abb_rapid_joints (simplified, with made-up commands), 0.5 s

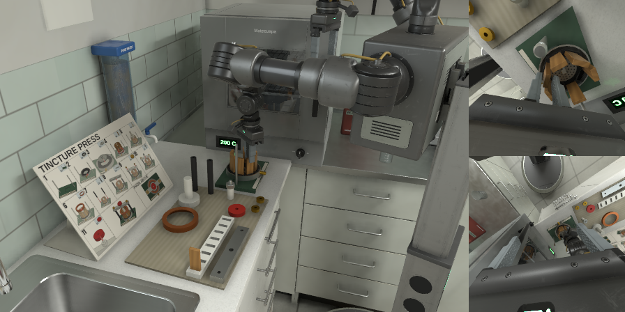R joints 141 7 -88 119 -67 47 -147, 316 -21 1386, 0 0 -100, 0 100 0, 110. L joints 93 7 -116 90 -64 3 57, 513 77 1010, 0 0 -100, 90 -43 0, 20. Torso joints 908. Base. Camera -175 1094 1650, 53 -71 -46, -80 -60 0
T_ROB_R: MoveAbsJ [140.5,7.5,-88.1,119.2,-67.0,46.7,-147.3], v10, fine, tool0;
T_ROB_R: g_MoveTo 110.0;
T_ROB_L: MoveAbsJ [92.6,7.2,-116.5,90.2,-63.7,2.6,57.3], v10, fine, tool0;
T_ROB_L: g_MoveTo 19.7;
Set_torso [908.4];
Set_base [0.0,0.0,0.0];

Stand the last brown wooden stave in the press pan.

T_ROB_R: MoveAbsJ [140.5,7.3,-88.2,119.0,-67.0,46.7,-147.4], v10, fine, tool0;
T_ROB_L: MoveAbsJ [97.9,14.4,-113.8,104.2,-66.9,2.1,58.6], v150, fine, tool0;
T_ROB_L: g_MoveTo 22.7;
